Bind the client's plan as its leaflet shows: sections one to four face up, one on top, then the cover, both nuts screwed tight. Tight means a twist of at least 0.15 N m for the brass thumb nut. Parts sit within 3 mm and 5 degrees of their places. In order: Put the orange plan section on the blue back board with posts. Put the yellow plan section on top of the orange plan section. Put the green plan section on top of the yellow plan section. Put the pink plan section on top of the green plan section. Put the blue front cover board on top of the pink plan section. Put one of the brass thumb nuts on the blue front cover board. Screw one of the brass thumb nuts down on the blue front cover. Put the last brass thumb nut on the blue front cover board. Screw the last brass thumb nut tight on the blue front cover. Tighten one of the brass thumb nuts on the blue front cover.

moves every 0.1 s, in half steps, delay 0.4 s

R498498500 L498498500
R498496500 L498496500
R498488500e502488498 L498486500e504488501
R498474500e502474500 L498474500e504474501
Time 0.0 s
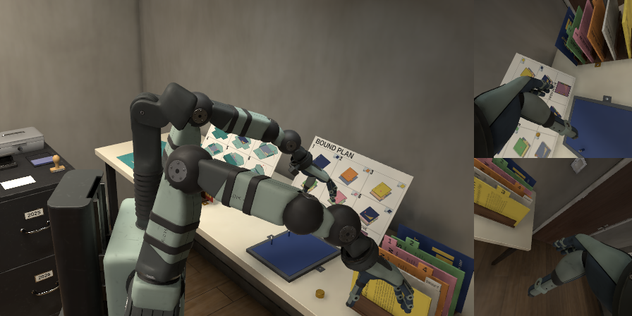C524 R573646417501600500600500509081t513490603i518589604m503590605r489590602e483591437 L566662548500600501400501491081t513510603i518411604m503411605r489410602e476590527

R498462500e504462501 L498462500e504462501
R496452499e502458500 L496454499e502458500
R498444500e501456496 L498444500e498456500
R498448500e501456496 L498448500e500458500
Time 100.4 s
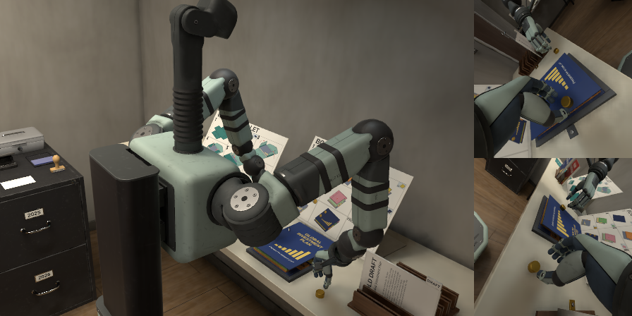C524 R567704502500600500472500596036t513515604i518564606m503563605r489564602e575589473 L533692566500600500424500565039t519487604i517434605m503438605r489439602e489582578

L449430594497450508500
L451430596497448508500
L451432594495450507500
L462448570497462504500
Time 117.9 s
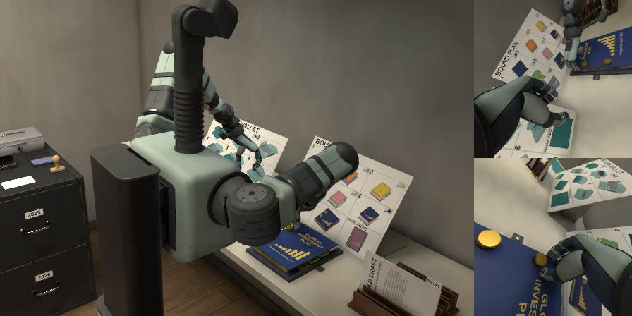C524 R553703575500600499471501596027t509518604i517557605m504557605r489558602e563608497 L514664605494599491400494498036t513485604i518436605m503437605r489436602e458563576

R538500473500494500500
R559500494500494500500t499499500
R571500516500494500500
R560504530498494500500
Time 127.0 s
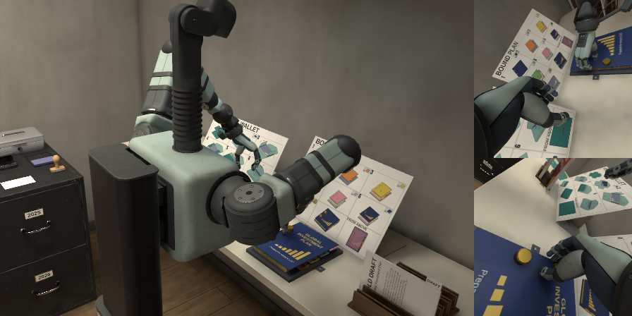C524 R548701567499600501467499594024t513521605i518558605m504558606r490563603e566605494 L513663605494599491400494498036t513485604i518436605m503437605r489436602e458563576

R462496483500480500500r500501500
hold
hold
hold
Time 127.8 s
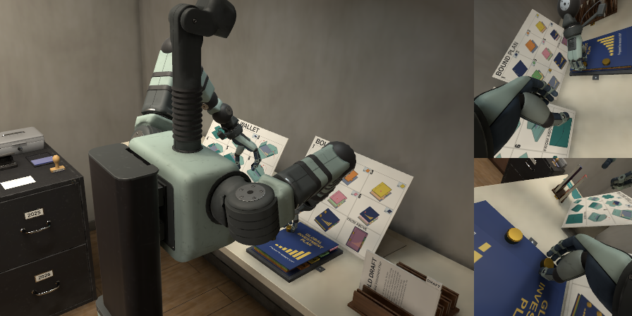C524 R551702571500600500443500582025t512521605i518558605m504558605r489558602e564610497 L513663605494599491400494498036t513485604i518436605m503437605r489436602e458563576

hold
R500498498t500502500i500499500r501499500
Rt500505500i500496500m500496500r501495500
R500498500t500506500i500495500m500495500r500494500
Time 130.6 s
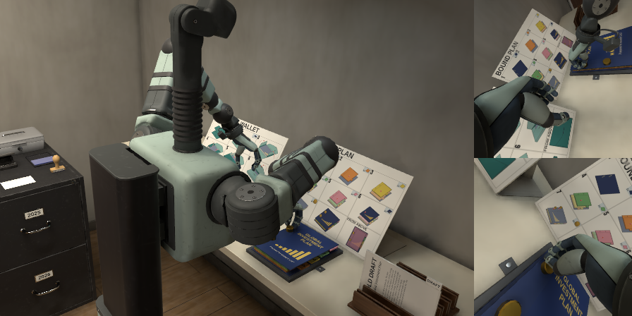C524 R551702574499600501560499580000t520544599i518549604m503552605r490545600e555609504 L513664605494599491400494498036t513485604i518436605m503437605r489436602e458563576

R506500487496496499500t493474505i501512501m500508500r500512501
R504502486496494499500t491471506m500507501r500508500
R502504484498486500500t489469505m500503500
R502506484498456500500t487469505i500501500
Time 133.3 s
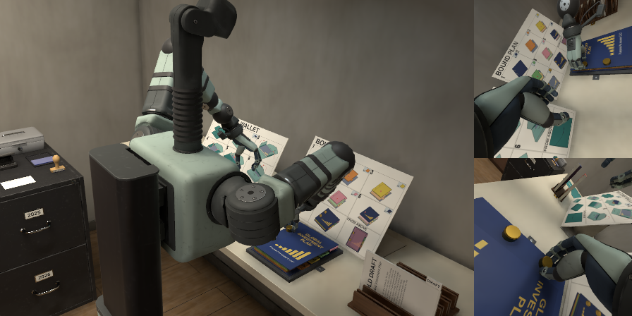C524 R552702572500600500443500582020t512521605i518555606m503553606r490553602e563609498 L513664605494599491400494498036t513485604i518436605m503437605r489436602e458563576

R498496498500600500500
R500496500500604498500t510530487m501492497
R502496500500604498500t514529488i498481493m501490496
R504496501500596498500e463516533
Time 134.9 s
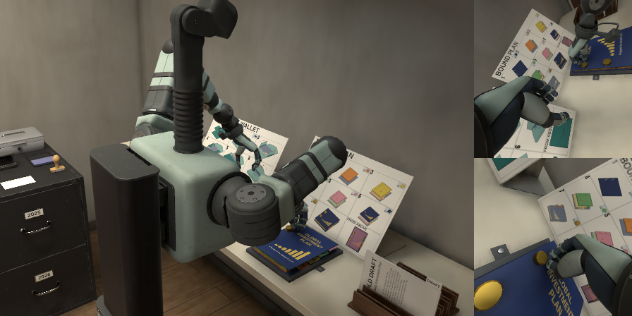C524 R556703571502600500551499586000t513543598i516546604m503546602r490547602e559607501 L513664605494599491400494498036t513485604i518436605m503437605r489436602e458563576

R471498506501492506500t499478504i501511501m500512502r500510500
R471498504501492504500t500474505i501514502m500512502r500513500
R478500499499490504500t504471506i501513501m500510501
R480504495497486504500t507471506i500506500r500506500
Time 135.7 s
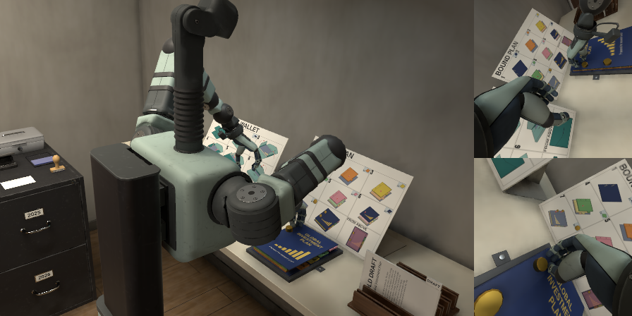C524 R554702573501600500547499588019t505529601i518561606m503558605r490559602e559607501 L513664605494599491400494498036t513485604i518436605m503437605r489436602e458563576

R501498494502402502500t497512500
R499498496502402502500i500499500
R497496495502424500500
R499498496502464500500
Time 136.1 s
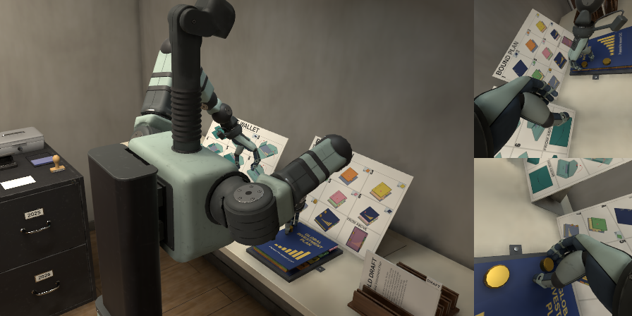C524 R551703572500600499500501600039t516509605i518560606m503560605r490560602e564606497 L513664605494599491400494498036t513485604i518436605m503437605r489436602e458563576

hold
hold
hold
R498498498500500500500
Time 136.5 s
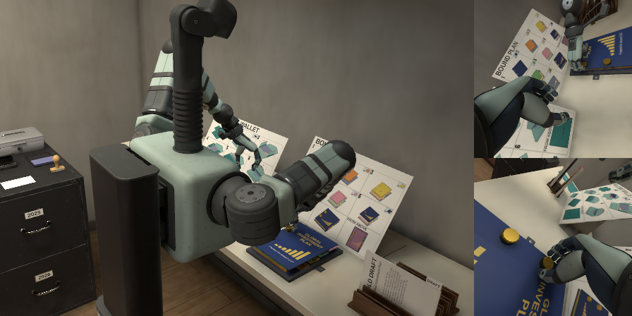C524 R552702572501600500444500583029t513518604i517560606m503560605r490560602e563609498 L513664605494599491400494498036t513485604i518436605m503437605r489436602e458563576

R498498498
hold
hold
hold
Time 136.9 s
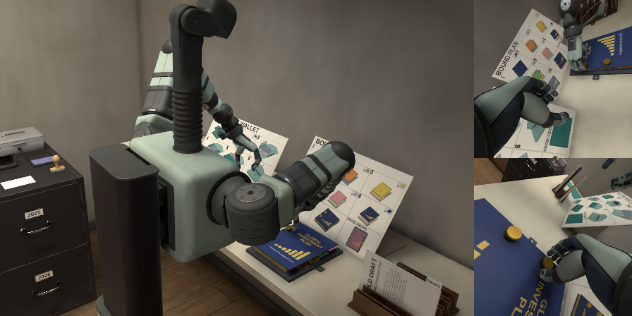C524 R552702572500600500443500582029t513518604i517560606m503560605r490560602e563609498 L513664605494599491400494498036t513485604i518436605m503437605r489436602e458563576

hold
hold
R501498496
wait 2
R500498498t499500500i500499500r500499500
Rt499503500i500495500m500497500r500496500
R500498498t500507500i500494500m500493500r500495500
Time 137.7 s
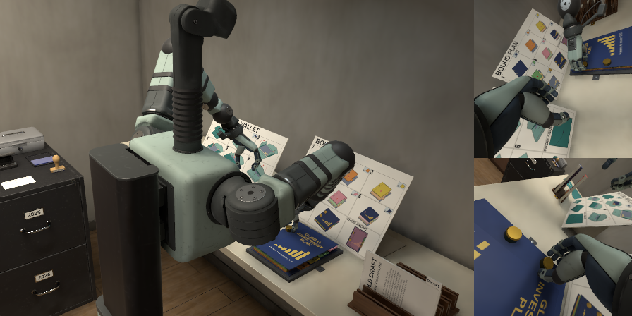C524 R552702571500600500443500582029t513518604i517559606m503560605r490560602e563609497 L513664605494599491400494498036t513485604i518436605m503437605r489436602e458563576

R500498498t500510500i500494500m500490500r500495500
Rt500505500i500498500m500495500r500495500
Rt500505499i500495499m500499500r500494500
Rt501517494i500488496m500497497r500494500
R500500498t503528488i499483493m500493496
Rt503530486i499481492m501491496
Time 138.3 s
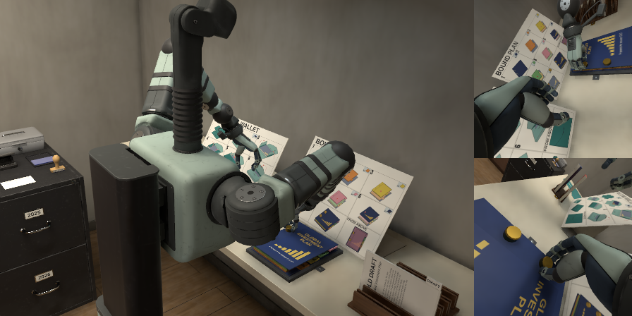C524 R552702572500600500443500582020t513522605i518555606m503554606r490555602e563609498 L513664605494599491400494498036t513485604i518436605m503437605r489436602e458563576

Rt504530487i499480493
Rr500499500
Ri498480492m500491497
Ri497481492
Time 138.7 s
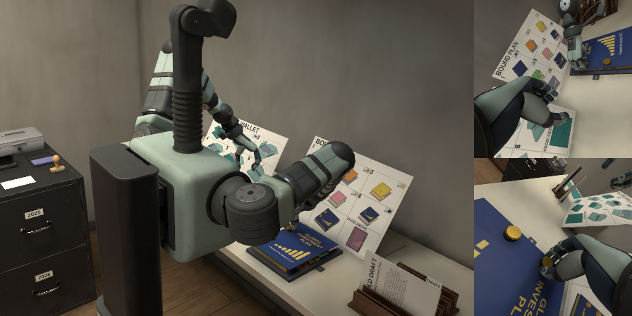C524 R552702572500600500443500582017t513524604i518554605m503553604r490549602e563609498 L513664605494599491400494498036t513485604i518436605m503437605r489436602e458563576

R498498498500526500500
R496498497498572500500e510482487
R494498497498608500500
R496498499500620498500
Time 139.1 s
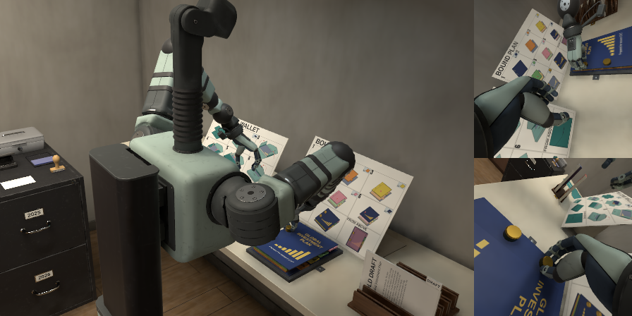C524 R552702572500600500443500582017t512524604i519553606m503553605r490548602e563609498 L513664605494599491400494498036t513485604i518436605m503437605r489436602e458563576

R498496500500594498500t511529487i496484493m501490495
R500494498502548498500
Rt517529487i497487495m501486494
R506496497500504498500t512528487i499489495
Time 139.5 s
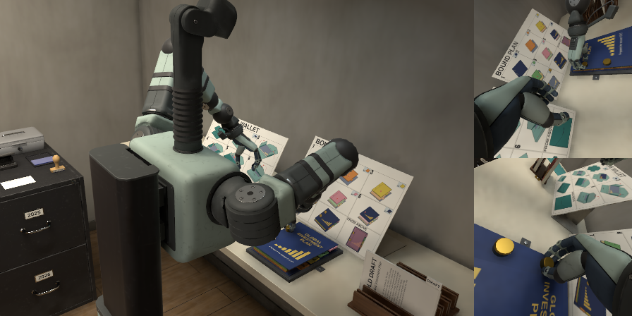C524 R551703572499600499494501600015t507525604i520551605m503555605r490547602e563606497 L513664605494599491400494498036t513485604i518436605m503437605r489436602e458563576

Rt498519490i500488495m501488496r501494498
Rt496511495m500491497
Ri500489495m500491497
R499498496500500500500t496512494i500488495m500490497
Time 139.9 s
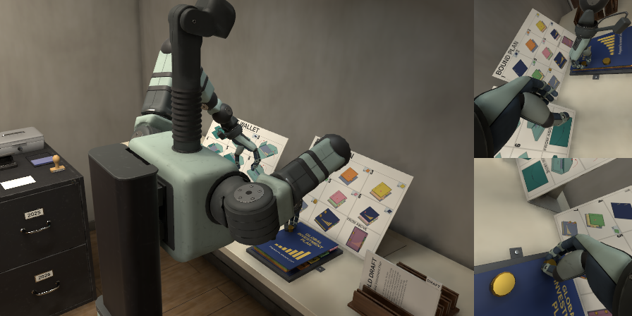C524 R550702573499600501526499597000t520541598i517545603m503553604r489548603e561606499 L513664606494599491400494498036t513485604i518436605m503437605r489436602e458563576

Rt496512493
Rt496513493i498486494m500489496
Rt496514493r500497499
R499498496500500500500m501489496
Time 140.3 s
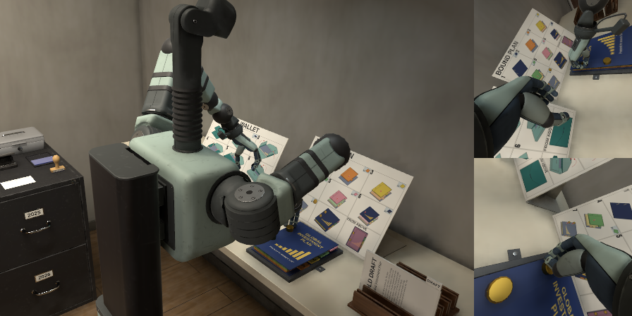C524 R550702573500600501526499596000t520542599i518545603m503552605r490545602e561606499 L513664605494599491400494498036t513485604i518436605m503437605r489436602e458563576

hold
Rt497515492i494484493r501497499
Rt498513492m500489495r500497499
Ri494484493m500489495
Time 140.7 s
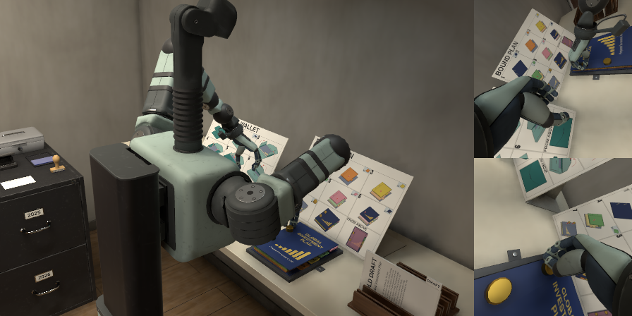C524 R550702573499600501527499596000t520542599i522546605m502550605r490545602e560606500 L513664605494599491400494498036t513485604i518436605m503437605r489436602e458563576

R501498490t498508494i493489495m500492496r500500499 Lt500499500r500501500
R504498484498500498500t500487504i499506501m501503498r499508501 Lt500492499i500504500m500501500
R507498481496500497500t501467508i501520503m500516500r498521502 Lt499499500i500501500
Rt500462507i503527503m500518499r500525501 Lt500495499i500503500r500501500
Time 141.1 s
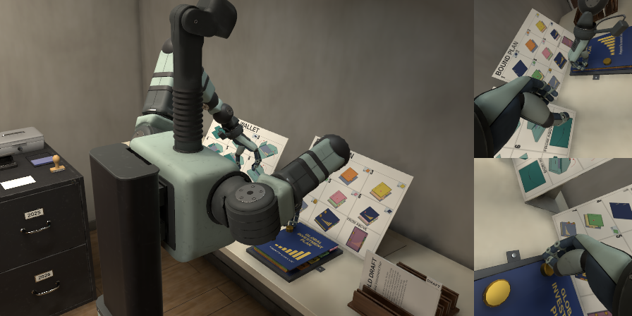C524 R550702574499600501527499596000t515547597i522541603m503549606r490543601e560606500 L513664605494599491400494498036t513485604i518436605m503437605r489436602e458563576

Rt500464507i502523502m501515500r501518500 Lt500503500i500499500
Rt500468503i499513500
Rt500487501m501502500 Li500499500
Rt500498501
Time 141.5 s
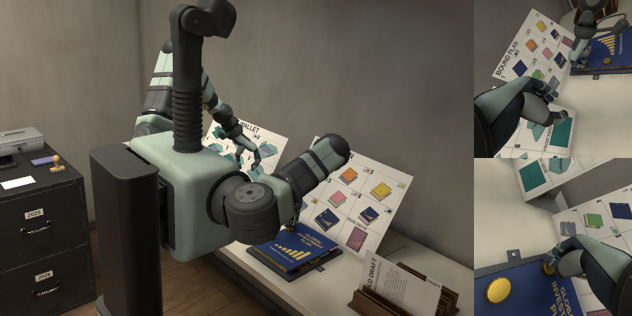C524 R551701573500600501527499596003t513539598i519551605m503558605r488555603e561605499 L513664605494599491400494498031t513481604i518438605m503437605r489437602e458563576

Rt500504501i499500500
Rt500505500
R501494496
R500486498t501502500i500499500
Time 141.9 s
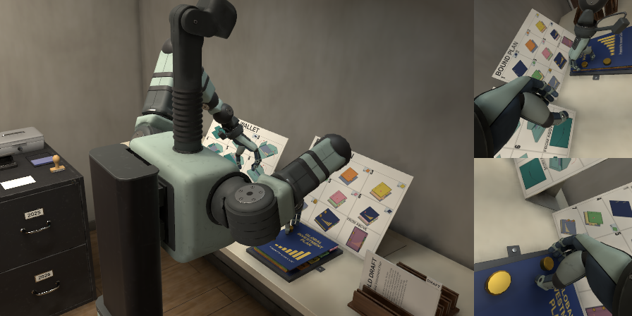C524 R551702572500600500527500596052t512505604i519569606m504569605r490568602e561605499 L513664605494599491400494498033t513483604i518438605m503438605r489437602e458563576

R506468489
R516446474500498502500
R531432450 L517510480502494500500
R546430426499496504500 L549532452504484499500
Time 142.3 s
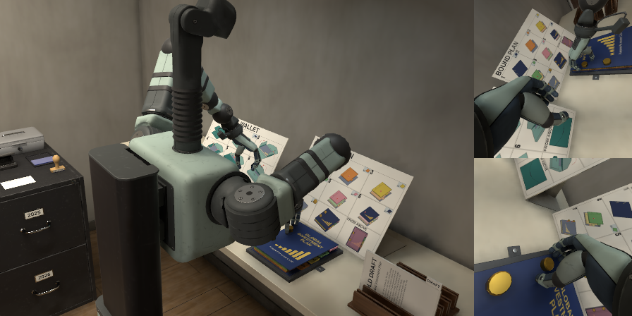C524 R551702572500600500527500596046t512510604i518569606m504568605r490568602e561604499 L513664605494599491400494498033t513484604i518438605m503438605r489437602e458563576

R557430409497496506500 L574548431506476499500
R562430403497496508500 L583554426506474499500
R560428403497496508500e538450386 L583556426506474497500
R559428405497498506500e530458381 L581556426506474497500
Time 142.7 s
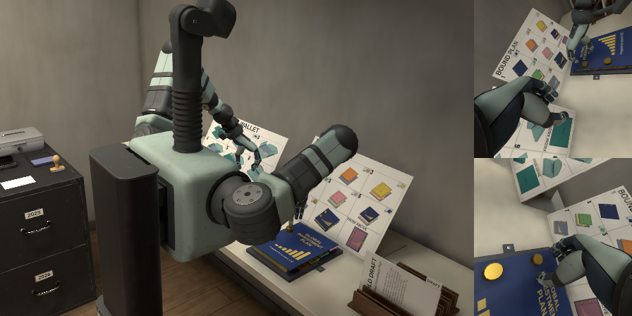C524 R555691565499600499526501597045t513510604i518568606m504568605r490568602e567593488 L516665603495600492400494495033t513484604i518438605m503438605r489437602e462563576

R557430405495498505500 L579554426508474497500
R557428405495496505500 L580554428508474497500
R544444425 L571556437506478497500
R521474463498498502500 L553558453504484499500
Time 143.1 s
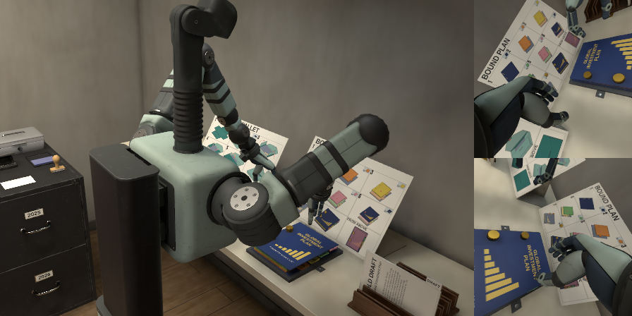C524 R567676545494600498523503597045t513510604i518568606m504568605r490568602e574581464 L533677588497600495403496476033t513484604i518438605m503438605r489437602e482568570

L530558472502488498500
L511552491
L500544500
L496536501
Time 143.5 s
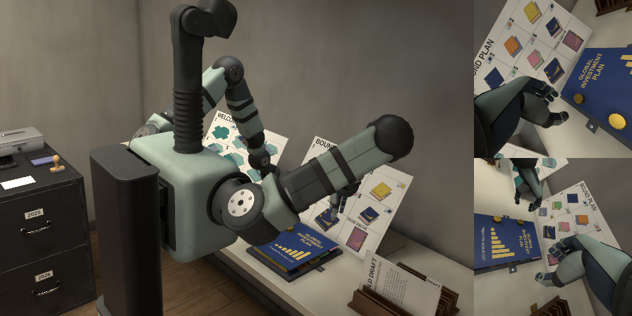C524 R577663528491600497521505598045t513510604i518568606m504568605r490568602e575576446 L549689573499600499408499460033t513484604i518438605m503438605r489437602e501577559

L496524499
L498512500
hold
R498498500 L498498500
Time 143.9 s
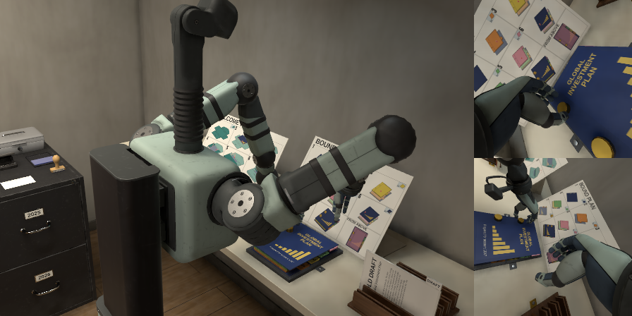C524 R577664528491599495521506598045t513510604i518568606m504568605r490568602e575576446 L552700571500600500410500457033t513484604i518438605m503438605r489437602e506585559

hold
hold
hold
hold
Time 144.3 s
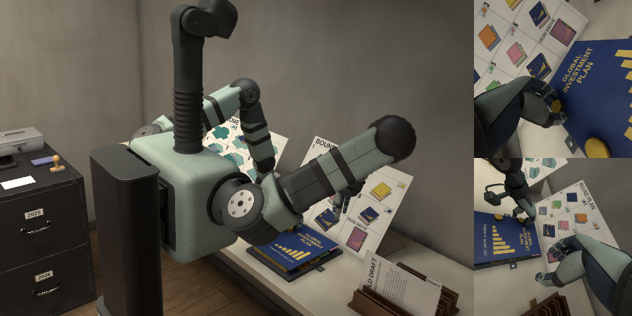C524 R578663528491599496521506598045t513510604i518568606m504568605r490568602e575576446 L552702571500600500410500457033t513484604i518438605m503438605r489437602e507587559

hold
hold
R495498503 L496498501
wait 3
L497500504t500499500i500501500r500502500
L497500506t500496500i500505500m500504500r500505500
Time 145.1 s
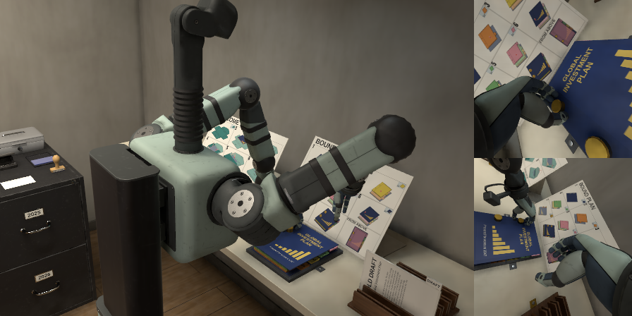C524 R577663528491599496521506598045t513510604i518568606m504568605r490568602e575576446 L551702571500600500410500457033t513484604i518438605m503438605r489437602e507587559

L497498506t500492500i500508500m500508500r500508500
Lt500490500i500511500m500510500r500510500
Lt500490500i500505500m500510500r500505500
Lt500502500i500501500m500504500r500505500
Lt500495499i500505499m501500500r500504500
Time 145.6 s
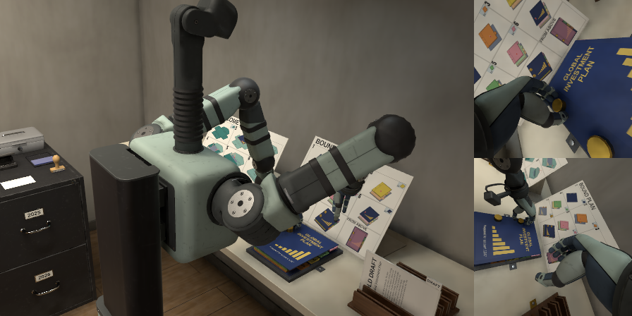C524 R577663528491599496521506598045t513510604i518568606m504568605r490568602e575576446 L551702572500600500410500457029t513481604i518440605m503440605r489441602e507587560

Lt501483494i499512496m501503498r500504500
Lt502476491i499514495m500505497
L498500498t502477492
Lt503477492i500515495m500506498r500501500
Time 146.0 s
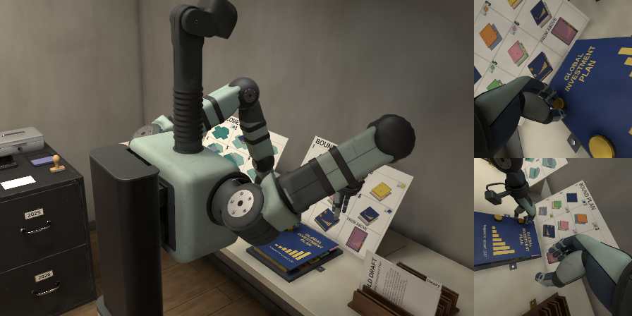C524 R577663528491599496521506598045t513510604i518568606m504568605r490568602e575576446 L551702572500600500410500457021t513479605i518445606m503447606r489449602e507587560

Lr500501500
Lt503476492i499516495
Lt503475490i498517494m501506497
L498500500500522500500t504470488i498519493m501507497
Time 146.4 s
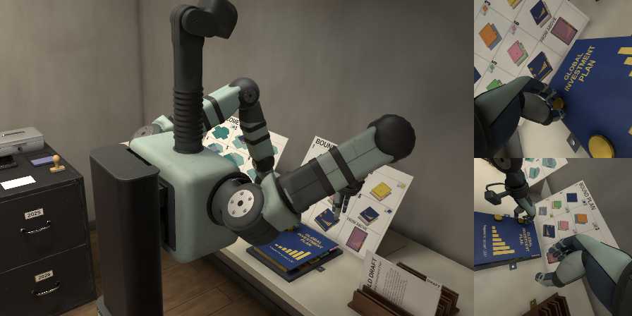C524 R577663528491599496521506598045t513510604i518568606m504568605r490568602e575576446 L551702572500600500410500457017t512477604i518446605m503447605r489452602e507587560

L498500500500560500500t504470487i499520492m501508497
L498500500498592500500
L500498500498608500500
L498498500498602498500
L498498498500562498500t494472488m500505498
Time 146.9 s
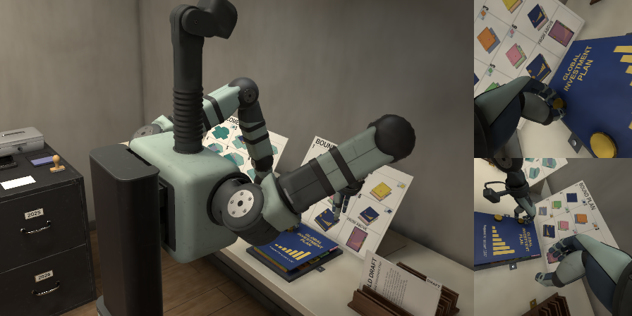C524 R577663528491599496521506598045t513510604i518568606m504568605r490568602e575576446 L551702572499600500403500474017t514476604i516446606m503448604r489453602e505587563

L499496496500524500500
Lt487474488i501523491
L499496496
Lt492482494i502517495m501502499
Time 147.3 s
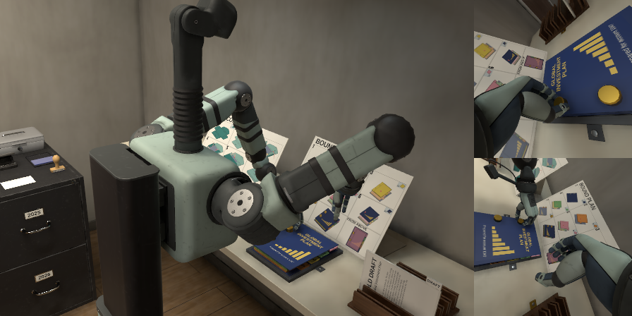C524 R577664529491599495521507598045t513510604i518568606m504568605r490568602e575576446 L551703573500600500407500537013t525473603i515445606m503451604r489453602e502593571

Lt498496499i503505499m501501500
Lt501501500i502500500m501500500
Li501500500m500499500r500499500
Lt499501500i500499500m500498500r500498500
hold
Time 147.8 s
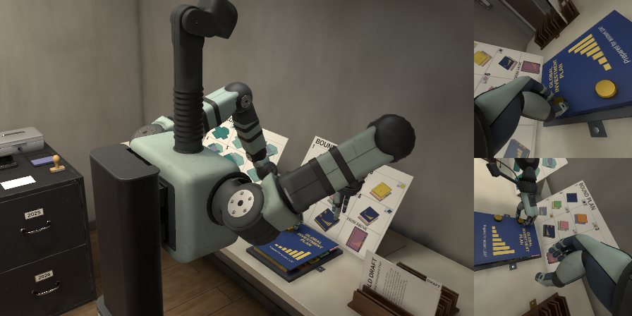C524 R577663528491599496521506598045t513510604i518568606m504568605r490568602e574576446 L551703573500600500408500538013t524473604i514444606m502451604r489453602e502593571

Lt499503499i500496499m500496499r500496500
Lt494508500i501494499m500491500r500491500
Lt491510501i502494500m500487500r500488500
Lt491506501i502497500m501492501r500490500
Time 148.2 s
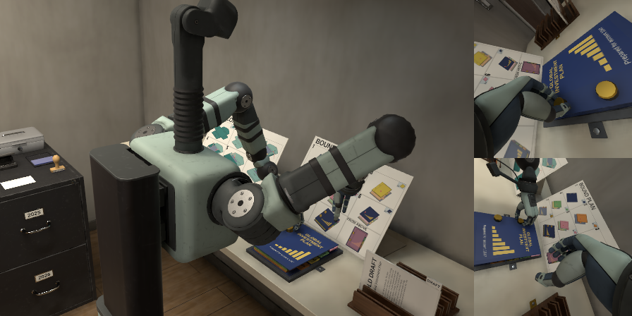C524 R577663528491599496521506598045t513510604i518568606m504568605r490568602e575576446 L551702573500600500408500539017t525476604i515443606m502448605r489451602e502593571

Lt494502501r500494500
Lt496500501r500497500
Lt498500500
hold
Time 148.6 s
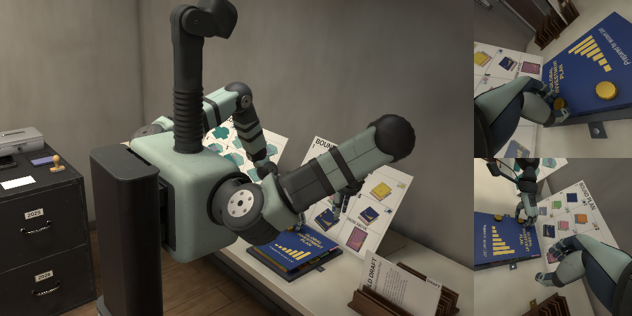C524 R577663528491599496521506598045t513510604i518568606m504568605r490568602e575576446 L551702573500600500408500539034t517484604i517437606m502437605r489440602e502593571

L498496500
L498484500t499500500
L493474495500492500500
L478468481500470500500
L464470465500444500500
L450482453500422500500
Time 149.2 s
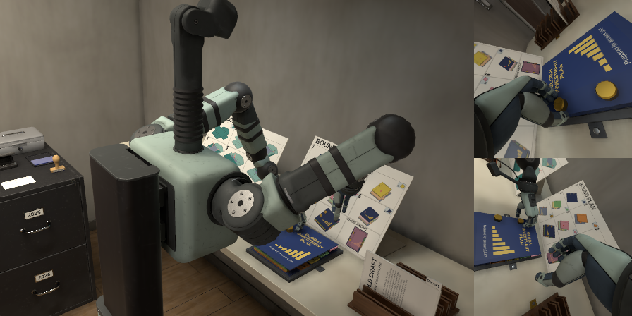C524 R577663528491599496521506598045t513510604i518568606m504568605r490568602e575576446 L551702573500600500408500539034t514484604i517437605m503437605r489437602e502592571

L442496450502414502500
L446508454502420502500e532484428
L456516464502434500500e531506450
L477528479502462498500e521528495
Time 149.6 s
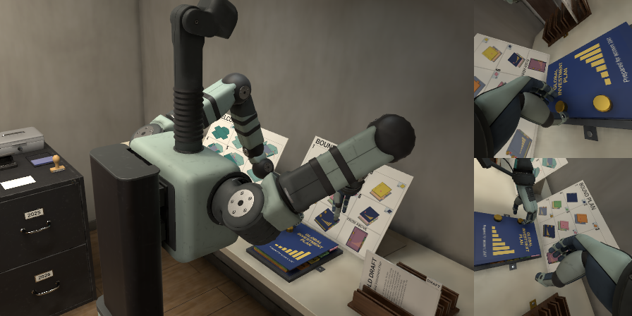C524 R577663528491599495521506598045t513510604i518568606m504568605r490568602e574576446 L546696568500600500401500511034t513484605i517437605m503437605r489437602e501581564

L491532493500486498500e511538526
L498524502e505528525
L498508502e501512510
Le500504502
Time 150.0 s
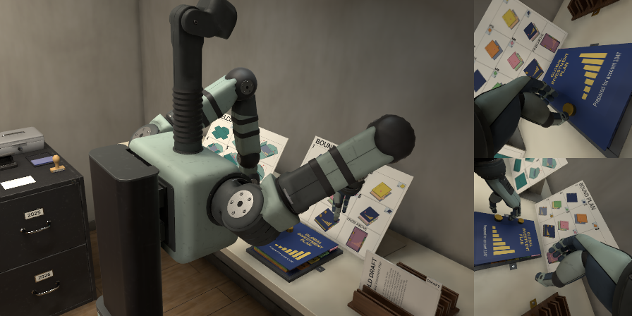C524 R577663528491599496521506598045t513510604i518568606m504568605r490568602e575576446 L536698559499600500408499460034t513484605i517437605m503437605r489437602e506581555

hold
hold
hold
hold
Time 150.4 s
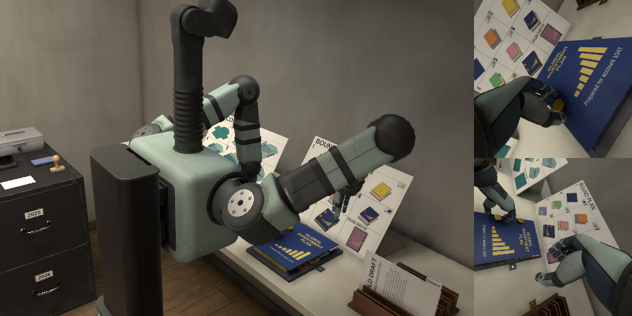C524 R577664529491599495521506598045t513510604i518568606m504568605r490568602e574576446 L536703559500600500410500457034t513484605i517437605m503437605r489437602e507585558

hold
hold
Lt500498500i501502500m500502500r500502500
L496498497t500494500i501506500m500505500r500506500
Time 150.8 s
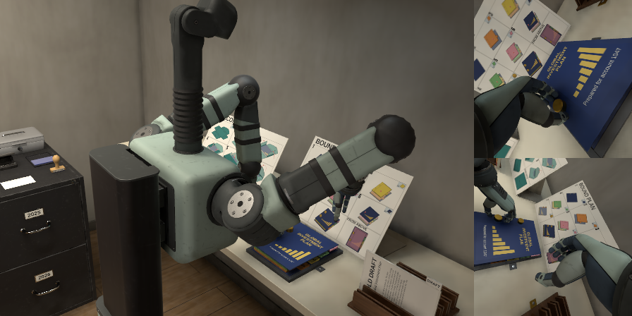C524 R577663528491599496521506598045t513510604i518568606m504568605r490568602e575576446 L536702559500600500410500457034t513484605i517437605m503437605r489437602e507585558

Lt500491500i500509500m500508500r500509500
L498498498t500489500i500511500m500510500r500511500
Lt500495500i500506500m500505500r500506500
Lt500499499i500503499m500501500r500505500
Lt501487496i499508497m500503498r500503500
